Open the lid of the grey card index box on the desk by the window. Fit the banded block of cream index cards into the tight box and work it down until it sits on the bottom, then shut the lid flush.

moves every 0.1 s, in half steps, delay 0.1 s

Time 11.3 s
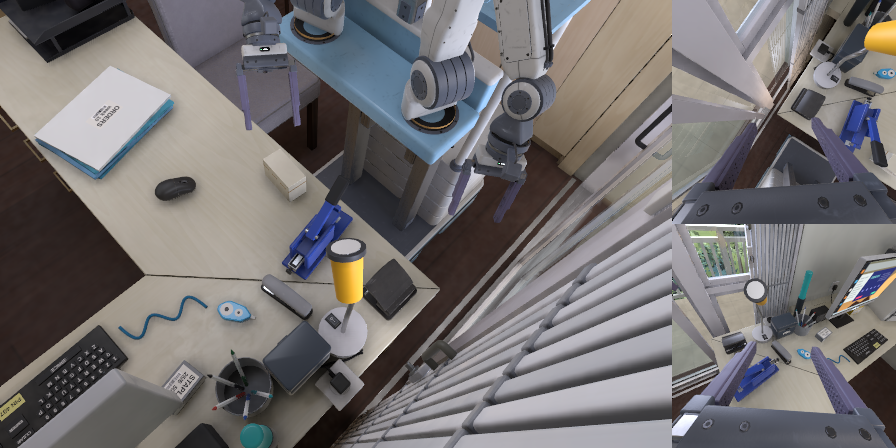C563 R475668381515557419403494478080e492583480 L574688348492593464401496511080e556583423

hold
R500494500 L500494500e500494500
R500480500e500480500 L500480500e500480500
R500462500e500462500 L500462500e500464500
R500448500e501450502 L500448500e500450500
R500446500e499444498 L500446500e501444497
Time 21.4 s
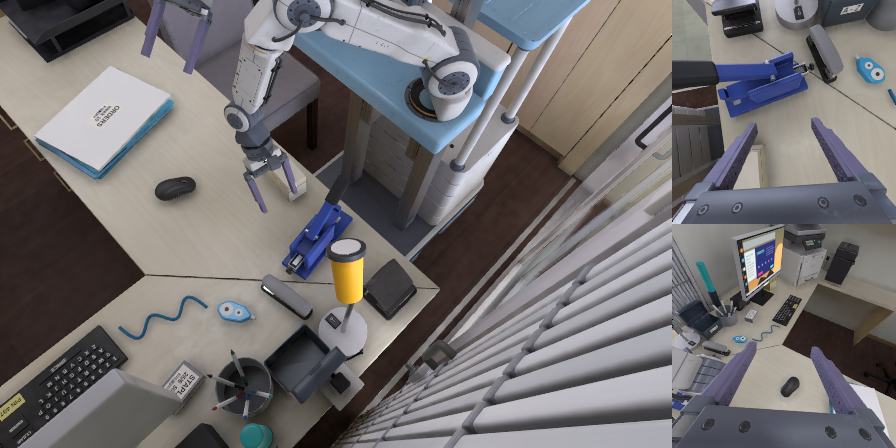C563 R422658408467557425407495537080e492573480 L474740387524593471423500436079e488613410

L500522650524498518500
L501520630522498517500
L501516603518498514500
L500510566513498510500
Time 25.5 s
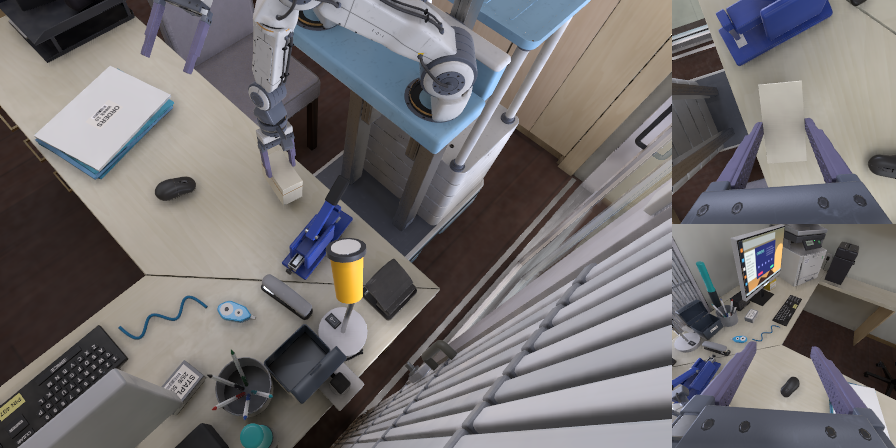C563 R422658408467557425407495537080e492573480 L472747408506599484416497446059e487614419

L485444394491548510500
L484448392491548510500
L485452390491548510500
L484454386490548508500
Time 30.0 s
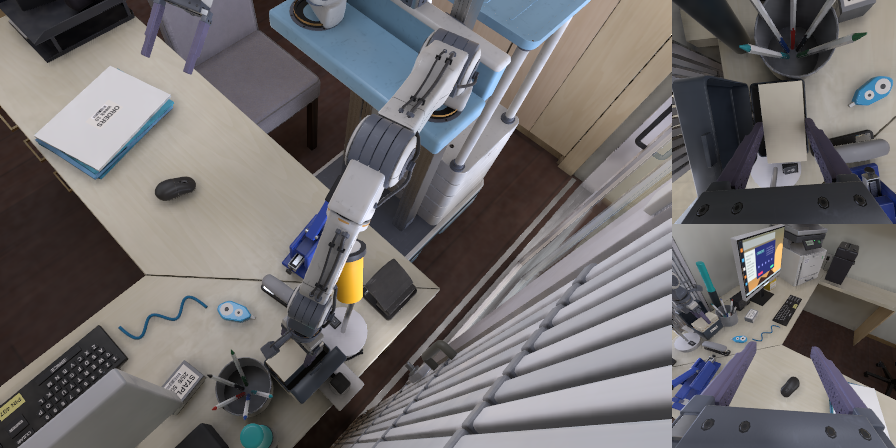C563 R422658408467557425407495537080e492573480 L489751292489599487428500569059e520637345

L500520500
hold
hold
hold
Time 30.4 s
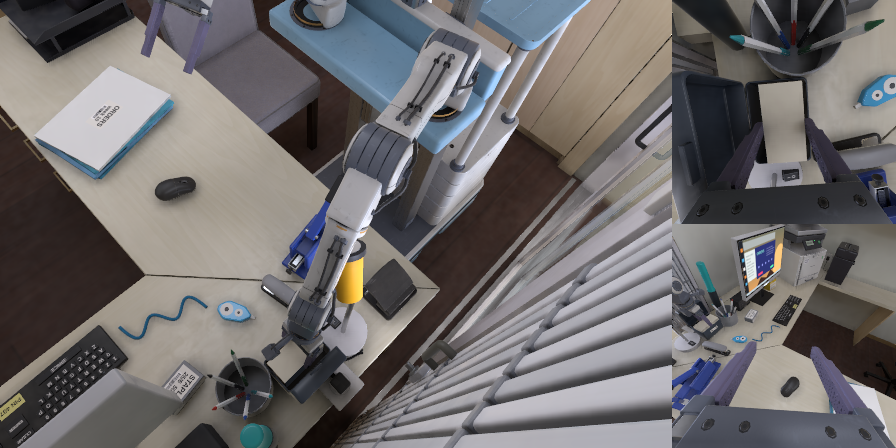C563 R422658408467557425407495537080e492573480 L489754292489599487428501569059e520639345

L500500500
L498500501500500500510
hold
R500498500 L498494501
L497472499
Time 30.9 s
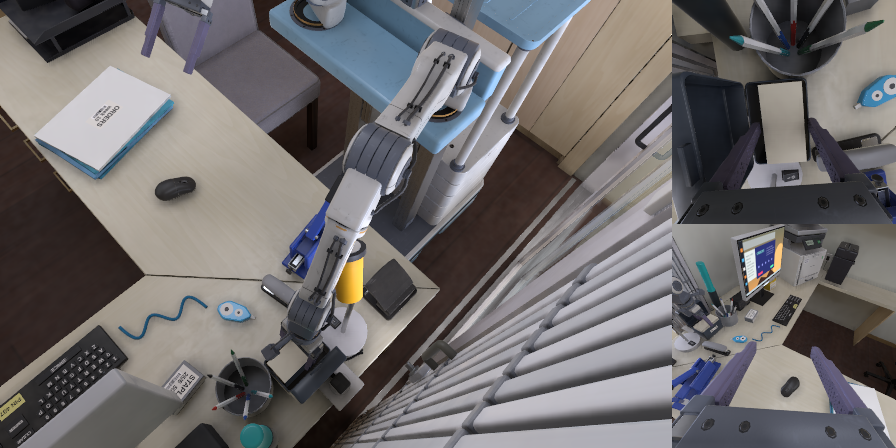C563 R422658408467557425407495537080e492573480 L488754292489599487428501569069e520639345

L492446497497498503500
L476426488492492514500
L462420478486484525500
L453422467483478532500
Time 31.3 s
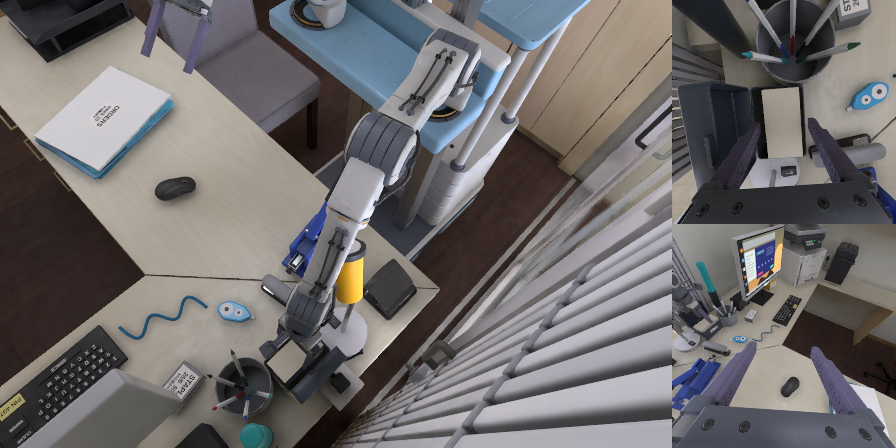C563 R422658408467557425407495537080e492573480 L486746291485598485426500568069e521634346

L454424460479472534460
L462430452477470530460
L472436449474466527460
L482444447474464523471
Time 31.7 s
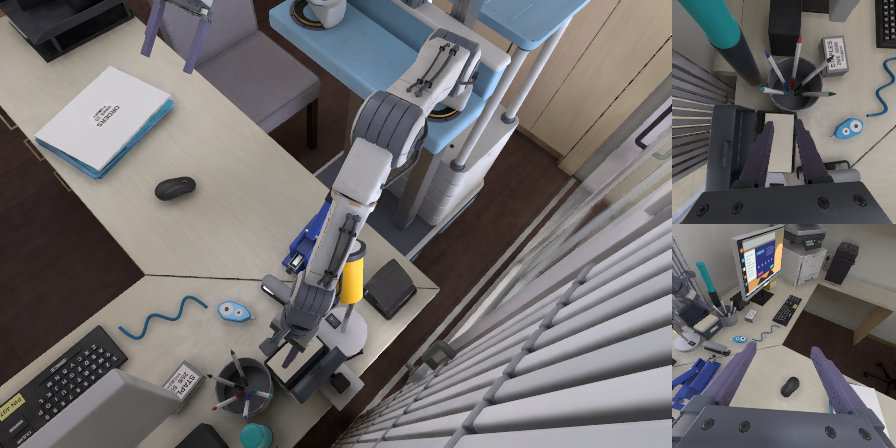C563 R422658408467557425407495537080e492573480 L479734284471590469417492555009e522624349

L494450446476462520500
L505460451476464516500
L509470462483472511500
L507482478490482506500
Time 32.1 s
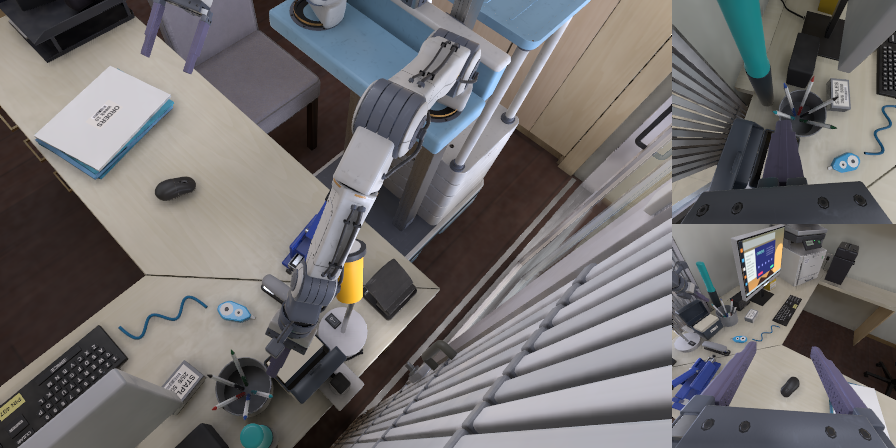C563 R422658408467557425407495537080e492573480 L479727276470583452408490539000e522621351

hold
hold
hold
hold
L502492489493488503500
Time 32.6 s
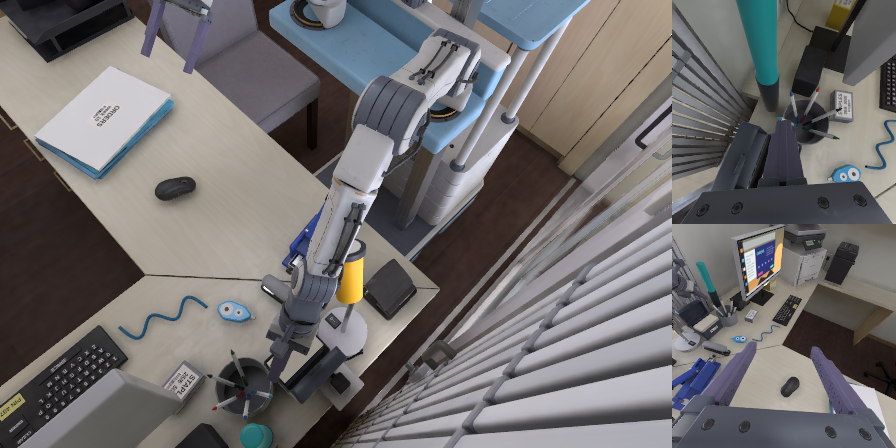C563 R422658408467557425407495537080e492573480 L479726274471581449407489536000e522620351

L506484476485476506500
L514480469481464507500
L525482469480458503500
L537488473483456500500
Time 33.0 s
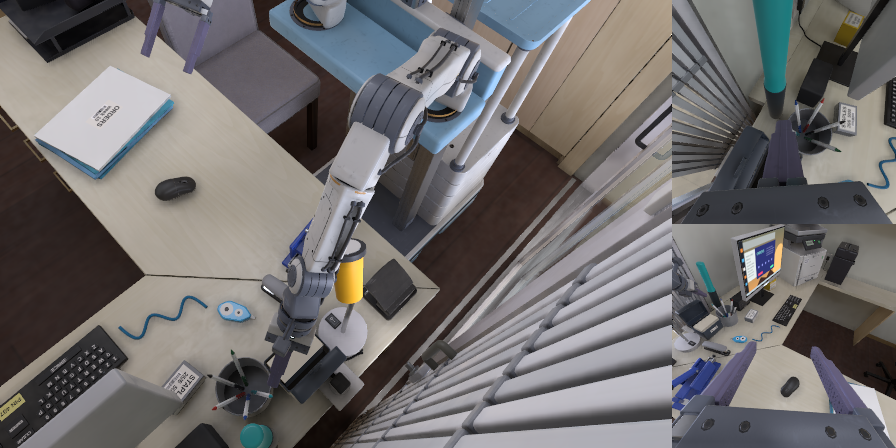C563 R422658408467557425407495537080e492573480 L480723270477575438403488522000e520620352

L548494479484454498500
L558498484488454496500
L566502487492452495500
L569506490493452494500
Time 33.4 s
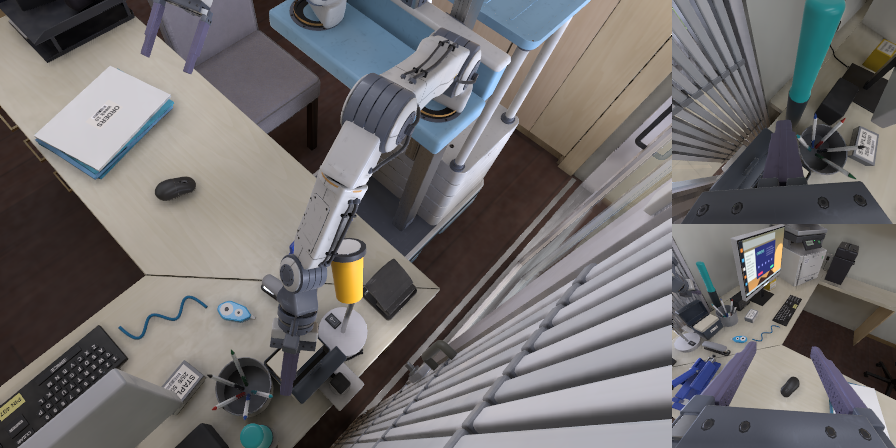C563 R422658408467557425407495537080e492573480 L489722267494571429400490498000e518622353

L573508493495452493500
L572512498497452493500
L571512500499452492500
L566516505502452493500
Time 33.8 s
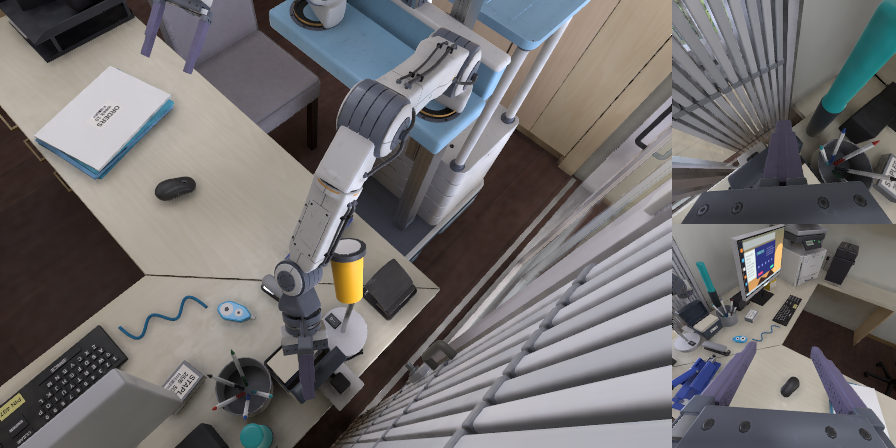C563 R422658408467557425407495537080e492573480 L498724266513569429403493476000e517624352

L561522509503452492500
L553532516506452493500
L543544522508456493500
L531558518507466495500
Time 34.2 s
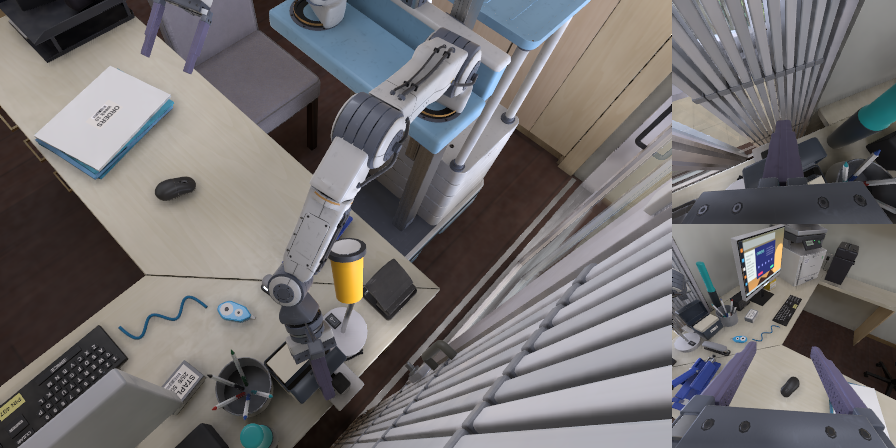C563 R422658408467557425407495537080e492573480 L509728268535570438414498449000e515631350

L521568511
L512554504502490499500
L507532502
hold
